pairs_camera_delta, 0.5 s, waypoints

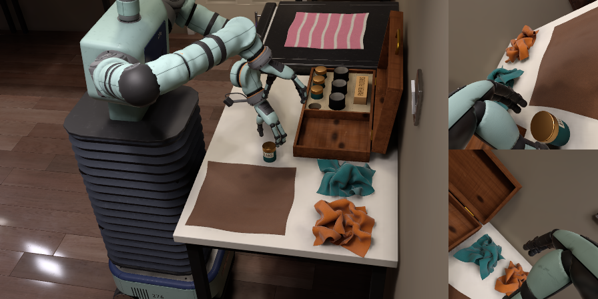R 152 -135 1411, 10 77 63, 97 8 -25, 81, tips 13 -10 103, 18 89 104, 3 90 105. L 135 -33 1637, 10 77 63, -67 -41 61, 58, tips 12 -4 105, 18 -74 105, 3 -75 106. Base. Camera 1087, -10 -77 -62

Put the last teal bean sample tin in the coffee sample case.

R: position x=+0 y=-1 z=+0 rotation rx=-0.1 ry=+0.0 rz=+0.0 | L: position x=-1 y=+29 z=+15 rotation rx=-0.3 ry=+0.5 rz=+0.7 grip=+1 thumb thumb_x=+0 thumb_y=+0 thumb_z=+0 index index_x=+0 index_y=+0 index_z=+0 middle middle_x=+0 middle_y=+0 middle_z=+0 | base forward=+0 left=+0 turn_left=+0.0
